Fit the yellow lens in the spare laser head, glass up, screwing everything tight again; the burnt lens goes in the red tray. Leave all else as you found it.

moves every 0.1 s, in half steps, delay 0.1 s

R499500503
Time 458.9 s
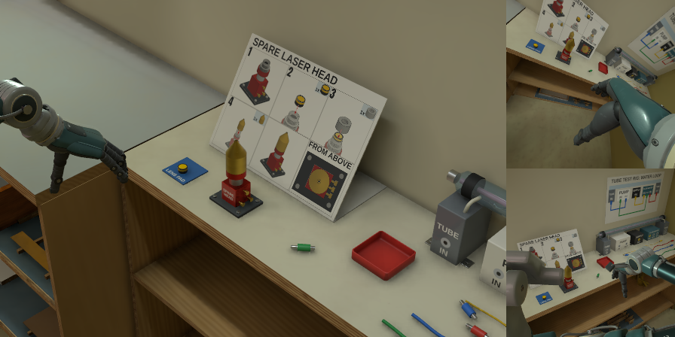C536 R429729551499600500590501544096t515488623i521606624m504606625r487607622l472604602e345668488

B500498502
B499494508
R498498501 B499489516
B498483525
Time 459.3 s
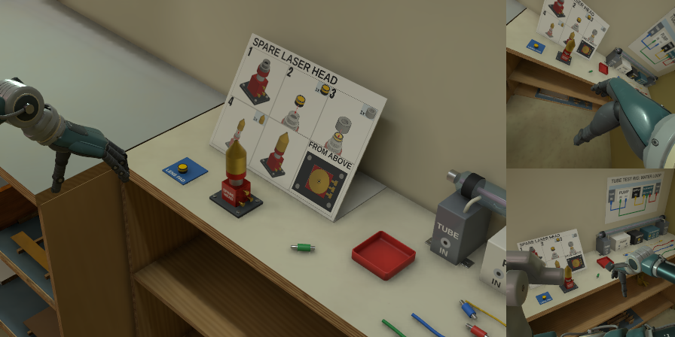C536 R430729552499600500589501545096t515488623i521606624m504606625r487607622l472604602e346668488

B498476532
B497471540
B497466547
B497462553
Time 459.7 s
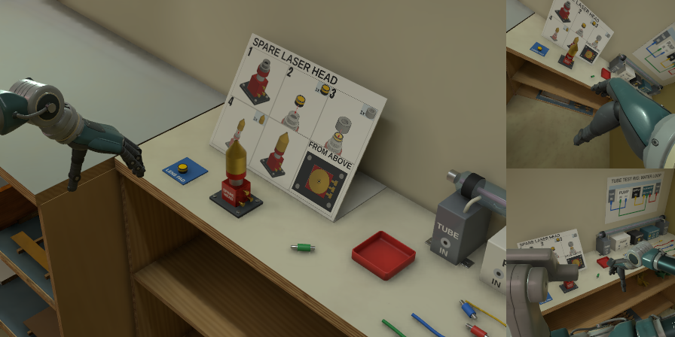C536 R437729555499600500584501554096t515488623i521606624m504606625r487607622l472604602e358668483

B497458558
B497456562
B497453566
B497451568
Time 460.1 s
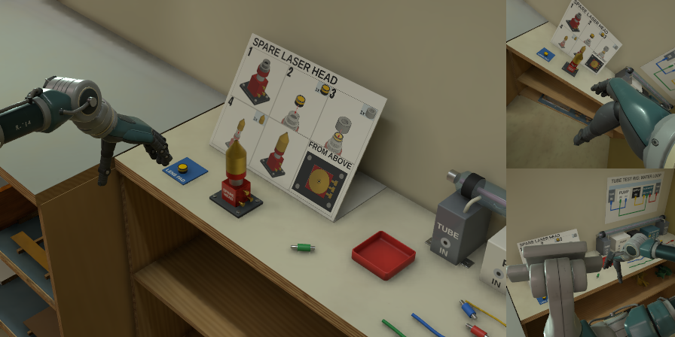C536 R449729561499600500574501568096t515488623i521606624m504606625r487607622l472604602e382668478

B497449570
B497449571
B497449571
B497450570
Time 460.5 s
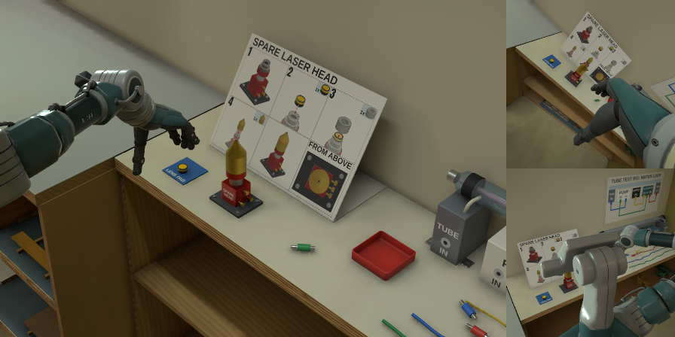C536 R461729572499600499558501581096t515488623i521606624m504606625r487607622l472604602e413668477

B497452567
B497454564
B497457560
B497460555
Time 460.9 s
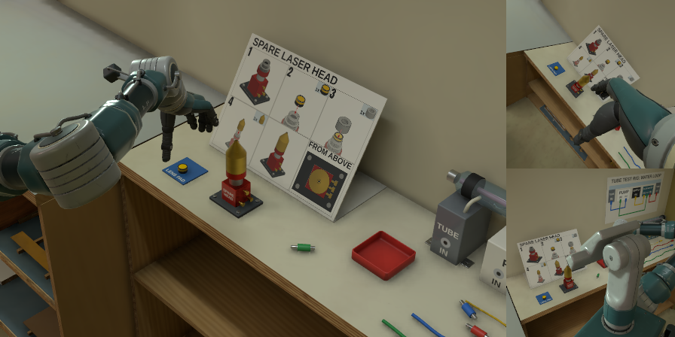C536 R470729584499600499542501591096t515488623i521606624m504606625r487607622l472604602e442668481

B497465549
B498469543
B498475536
B498480528
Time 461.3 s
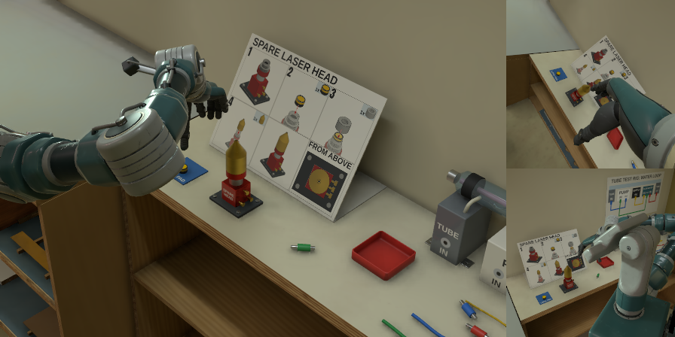C536 R476729594499600499528501596096t515488623i521606624m504606625r487607622l472604602e463668489

B498486520
B499491512
hold
hold
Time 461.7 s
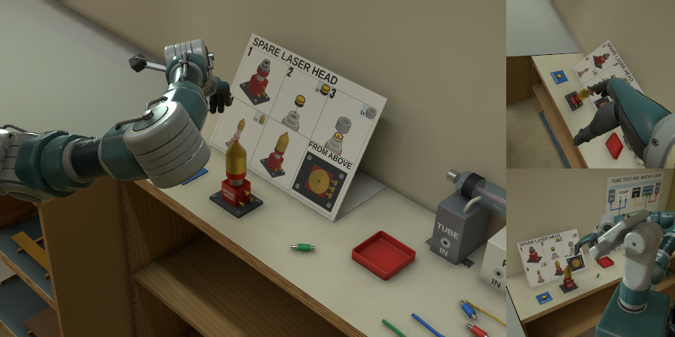C536 R477729598499600499523501597096t515488623i521606624m504606625r487607622l472604602e472668493

hold
hold
hold
hold
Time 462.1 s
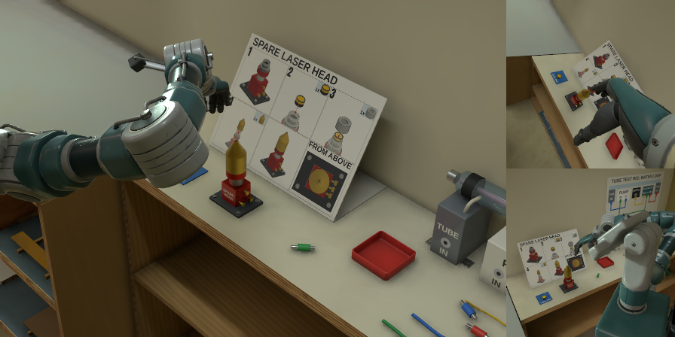C536 R477729598499600499523501597096t515488623i521606624m504606625r487607622l472604602e472668493

Rr500497501
Ri501500500m501500500r500476499l501488505
Ri502500500m502500500r501442481l505457504
Rr502440455l507437481
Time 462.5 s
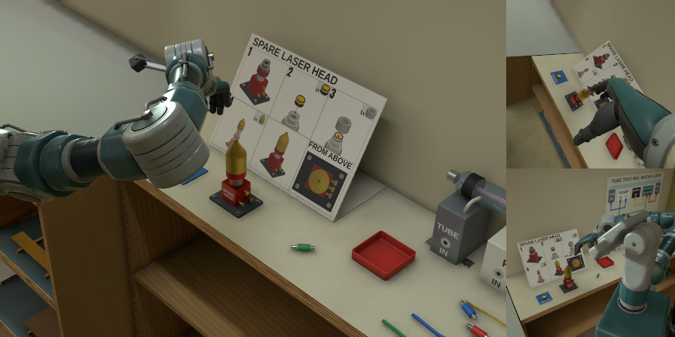C536 R477729598499600499523501597096t515488623i522605624m504606625r487591622l473597606e472668493

Ri502500500r502461450l505449456
Rl503477457
Rr501499488
Rl500501492
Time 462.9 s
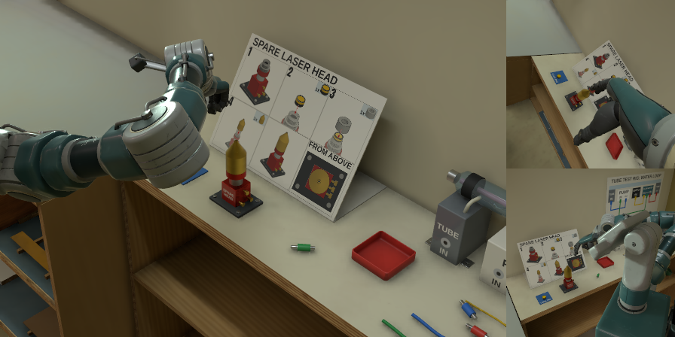C536 R477729598499600499523501597096t515488623i524605624m506606625r489540571l478538565e472668493

R500502504500504500500t500503501i500493501m500496500r501500495l500501496
R506510519500516500500t500509501i500488501m500491500r500500496
R515520537500532500500t500511501i500486501m500488500
R524532559500550500500t500512500i500488500m500488500e522468582
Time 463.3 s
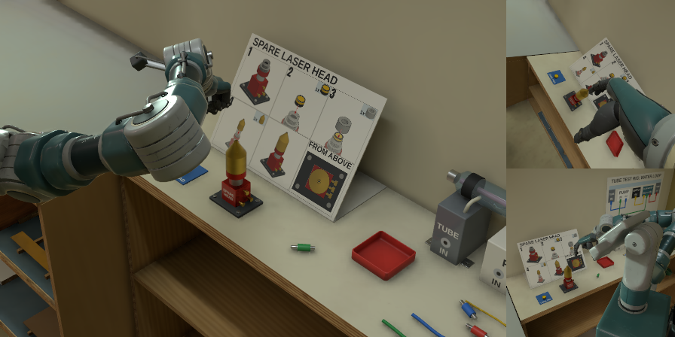C536 R478730600499600499531501595089t515494624i524596626m506600625r490540567l478539560e472666495

R532538574500560500500t500511500i500491500m500488500e536482606
R533542577502562499500t500506500i500496500m500494500e553518610
R533540573502562499500t500507500i500497500m500495500e554536608
R533542566502562499500t500503500i500499500m500499500
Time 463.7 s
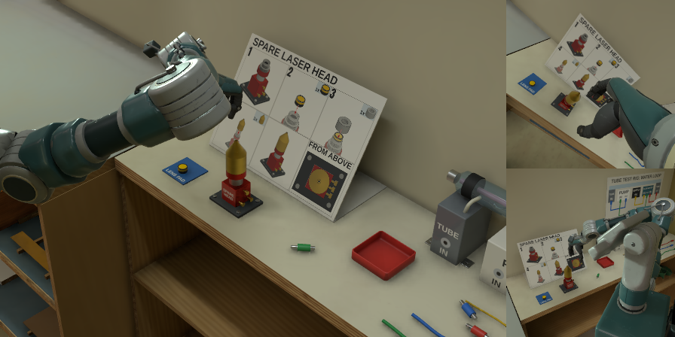C536 R485738615499600499567501574066t515505624i524586626m506588625r490540566l478539560e479663515

R530548565502560499500t500512500i500495500m500495500r500501498l501500498
R526554565502556499500t500502500i500499500m501498500r500500499l501500500
R517554549502542499500t500509500i500495500m500495500r500500499l500500499
R510548526502524499500t500496500i500502500m501500500r500500501l500500501
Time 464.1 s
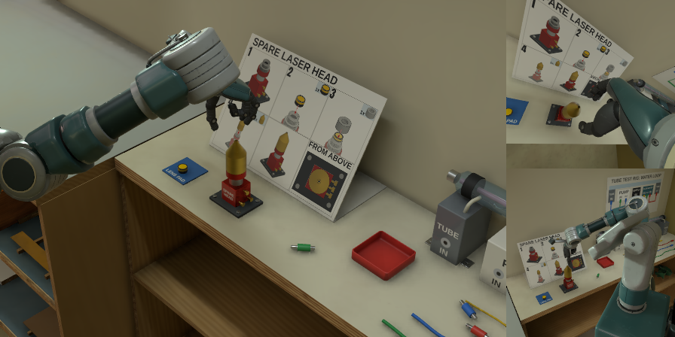C536 R492749629499600499591501541056t515513624i524583626m506584625r490540565l479539559e482663541

R502528506502510499500
R499508498m500502500
hold
hold
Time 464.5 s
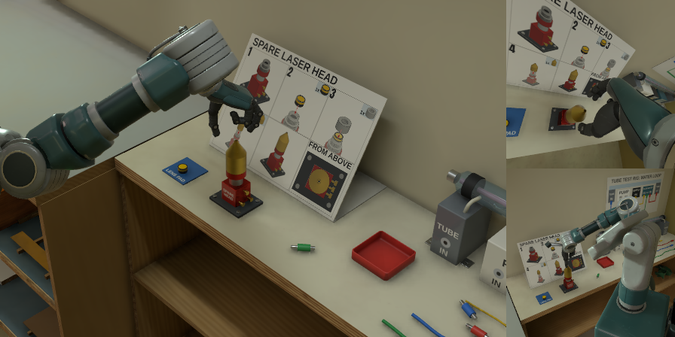C536 R493754631499600500594500534059t515510624i524584626m507584625r490540566l479539560e481664550

hold
hold
R497498497
hold
R495496498
